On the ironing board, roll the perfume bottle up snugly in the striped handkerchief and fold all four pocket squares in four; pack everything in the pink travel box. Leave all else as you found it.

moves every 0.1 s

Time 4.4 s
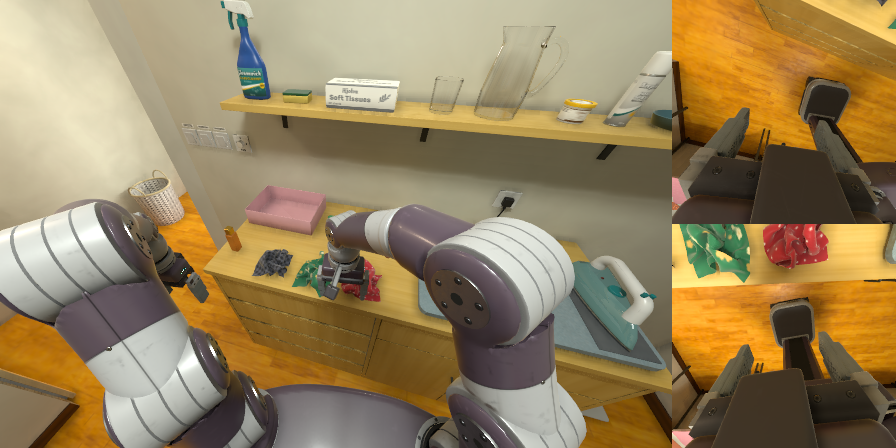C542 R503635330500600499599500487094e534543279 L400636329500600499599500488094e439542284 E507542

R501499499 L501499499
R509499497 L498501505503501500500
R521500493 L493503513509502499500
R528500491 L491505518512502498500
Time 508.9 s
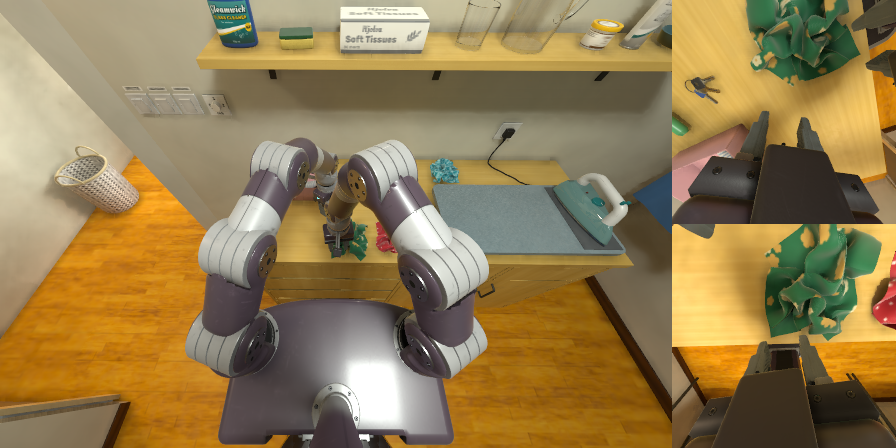C558 R500685341500600500599500514042e516565313 L492676377500600500436500424042e474574326 E500557

R499514500 L508512497500517500500
R499514500 L508513498501517500500
R499514501 L507512498501517500500
R499514501 L507512498500517500500
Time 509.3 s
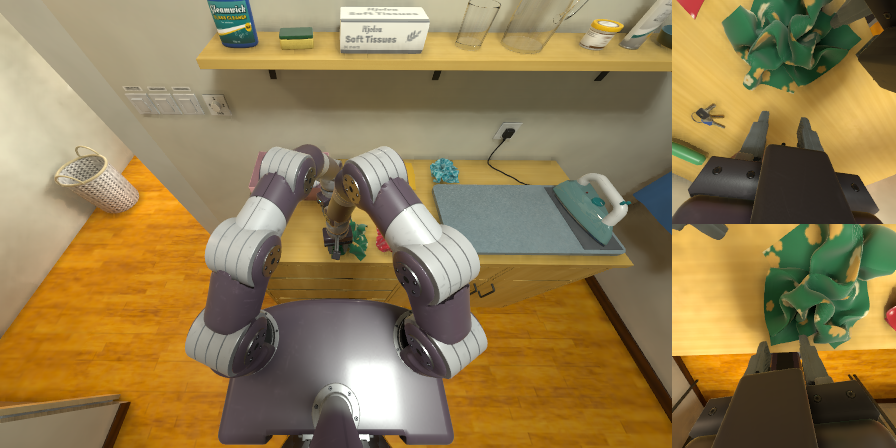C558 R500691341500600500599500513042e514570316 L495682376500600500418500443042e476578327 E500557

R499512500 L507512498500515500500
R500507500 L505507498501509500500
R500502499
hold
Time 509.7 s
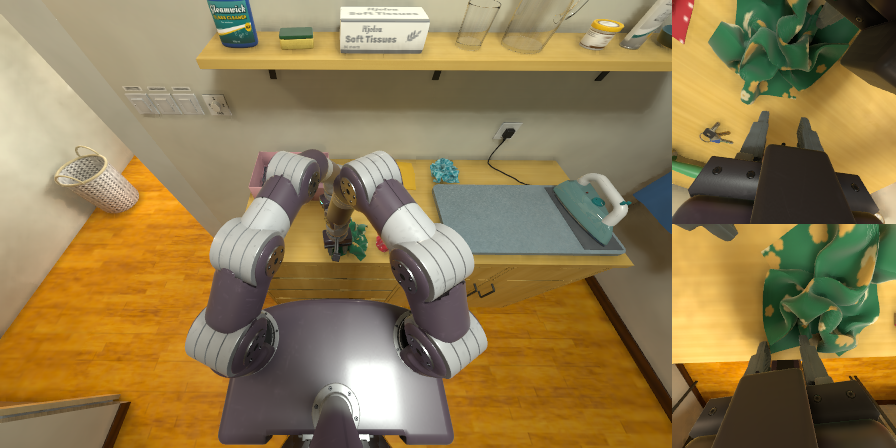C558 R499695342500600500599500513042e514573318 L497685375500600500411500455042e478581327 E500557

L499499499500500500500
hold
hold
R500502499500501500500
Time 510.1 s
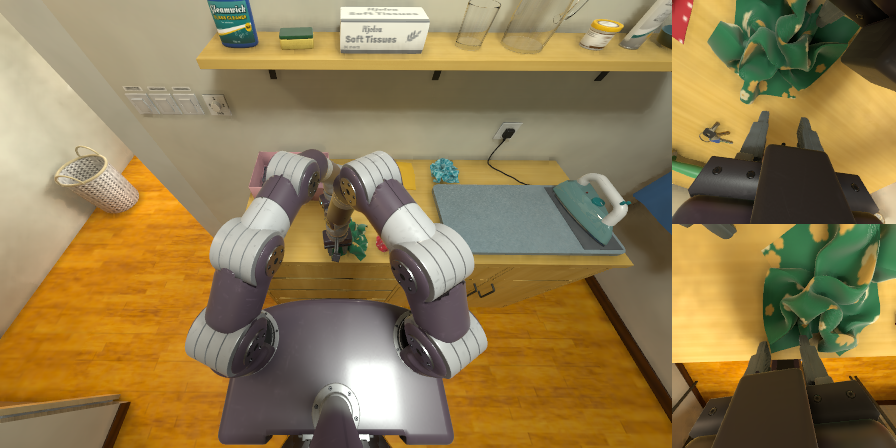C558 R499695342500600500599500513042e514573318 L497685376500600500410500455042e478581328 E500557

R500505499501502500500
R500506498501503501500
R500506498500503501500
hold
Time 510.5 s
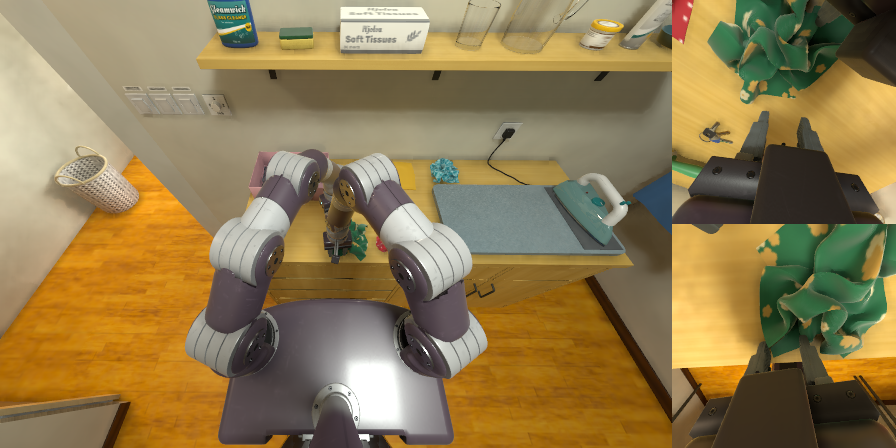C558 R499698341500600500600500510042e513575319 L497685376500600500411500455042e478581328 E500557

hold
hold
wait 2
R500500499
hold
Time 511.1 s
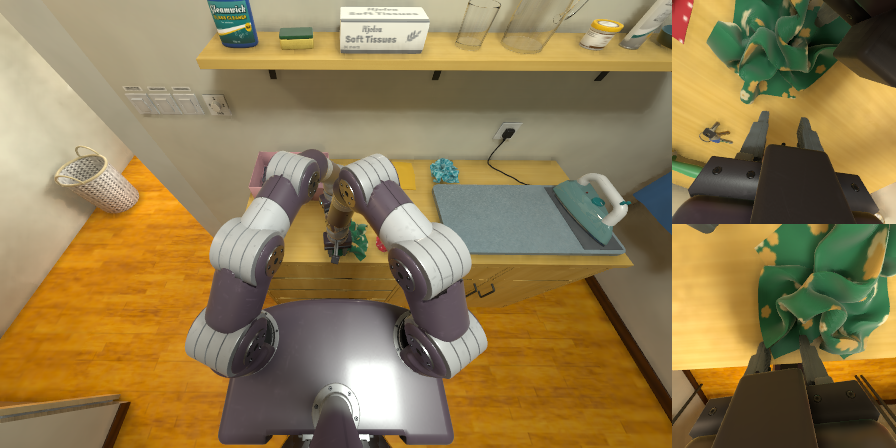C558 R499698341499600500600501509042e513576319 L497685376500600500411500455042e478581328 E500557

hold
hold
R500500499
hold
hold
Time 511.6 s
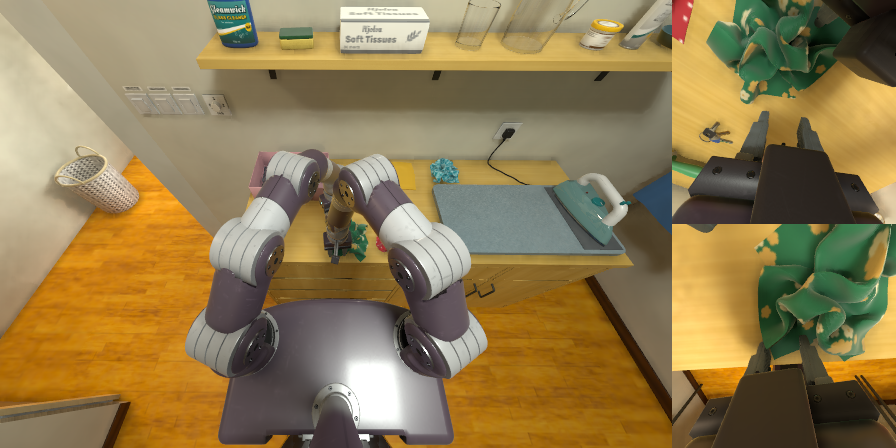C558 R499698341499600500600501509043e513576319 L497685376500600500411500455042e478581328 E500557

R500500499
hold
R500500499
hold
R500501499
hold
R500499499500500500497
R500499499500500500490
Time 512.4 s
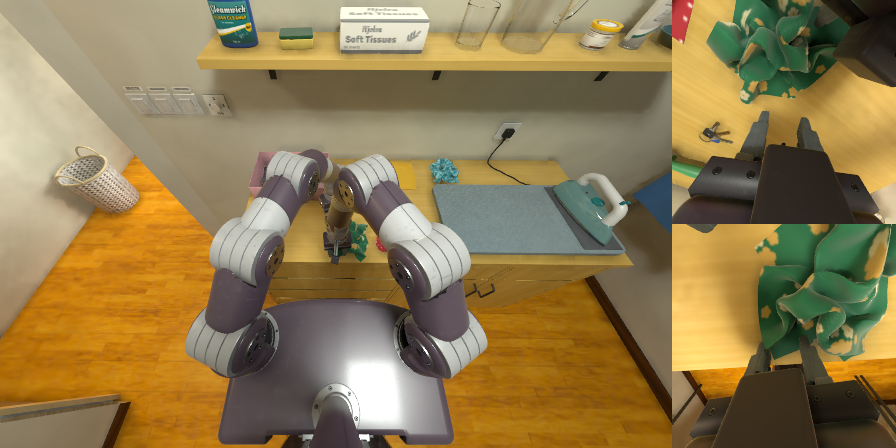C558 R499698341500600500600500509042e513576319 L497685376500600500411500455042e478581328 E500557

hold
R500500499500500500509
hold
hold
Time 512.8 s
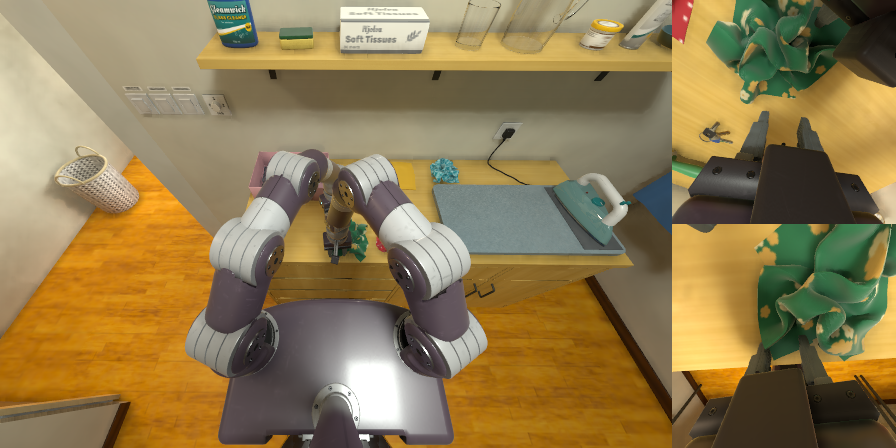C558 R499698341500600500600500509042e513576319 L497685376500600500411500455042e478581328 E500557

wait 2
R500500499500500500490
R501500499500500500490
R502500499500500500490
R503500499500500500493
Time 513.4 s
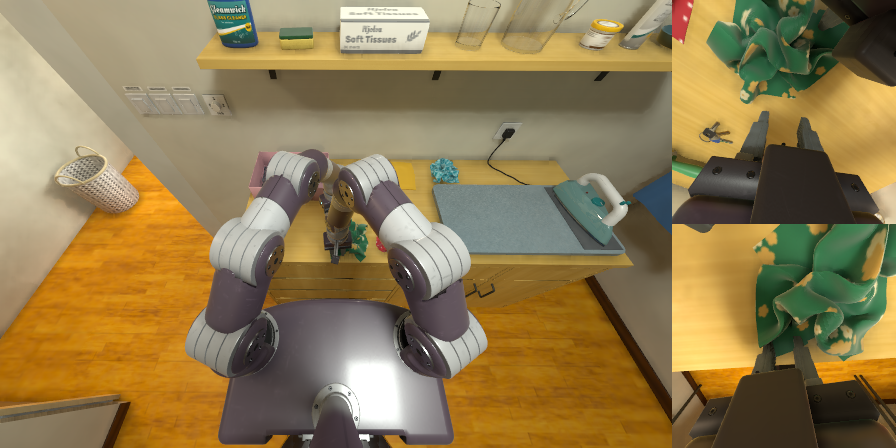C558 R500698341500600500600500509028e513576319 L497685376500600500411500455042e478581328 E500557

R503500500500500501492
R503500500
R503500499500500500495
R503500499
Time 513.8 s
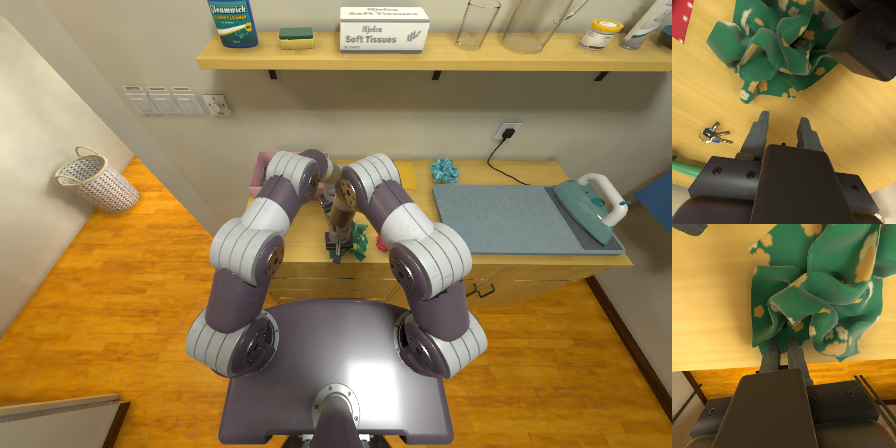C558 R501698342500600500600500509015e514576319 L497685376500600500411500455042e478581328 E500557

R503500499500500500495
R503500499
R503500499500500500497
R503500499
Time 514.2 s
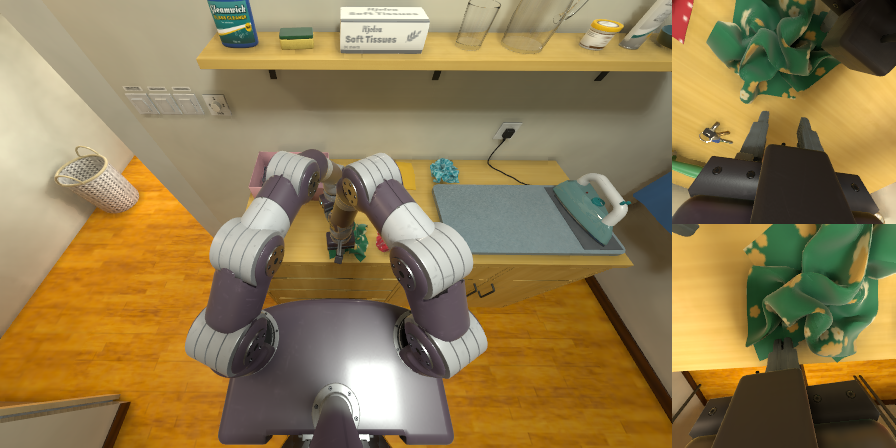C558 R502698342500600500600500509002e515576319 L497685376500600500411500455042e478581328 E500557

R503500500
R503500500
R503500499
hold
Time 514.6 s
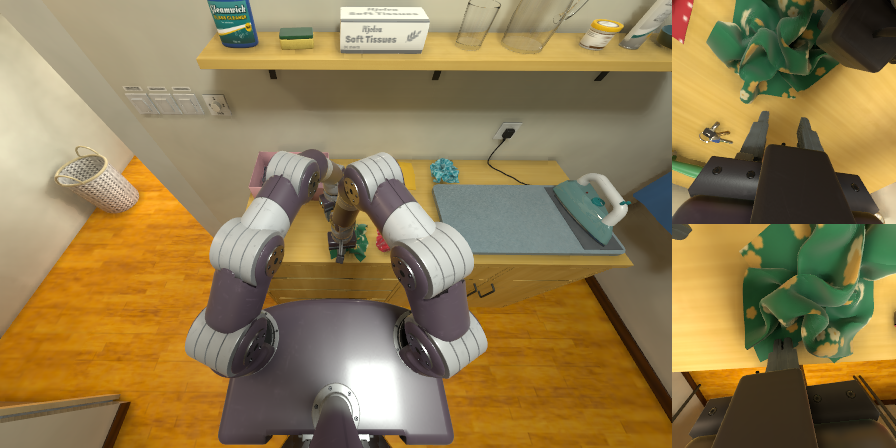C558 R503698342500600500600500509002e516576320 L497685376500600500411500455042e478581328 E500557

hold
hold
R500498499500499500514
R499495498500497500500
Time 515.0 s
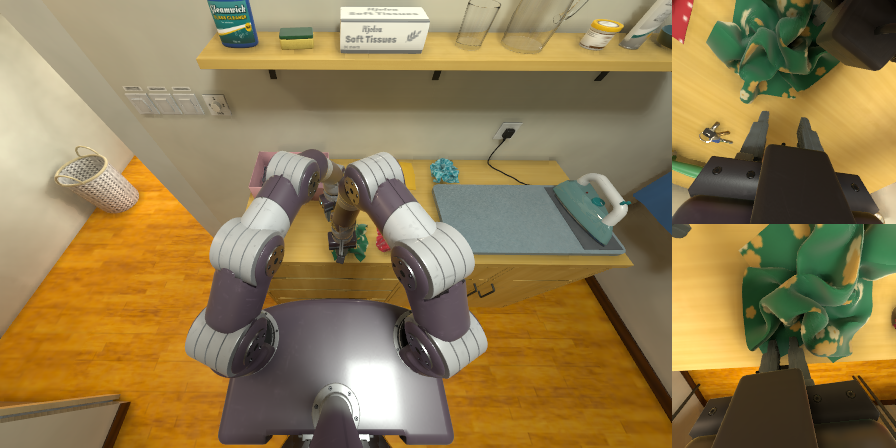C558 R503698342500600500599500511016e516575320 L497685376500600500411500455042e478581328 E500557

R497494497500496500500
R497494497500496500530
R496495497500496499500
R495497497500495500500
